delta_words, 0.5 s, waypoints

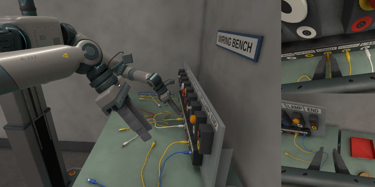R 6 287 407, 57 82 -6, -11 0 -99, 34. L 219 527 943, 58 81 -6, -11 0 -99, 15. Base. Camera 607, -1 38 92, 100 3 0

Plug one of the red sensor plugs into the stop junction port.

R right 0 tipaway 0 L left 10 up 10 away 3 cw 1 open 19 B500500500
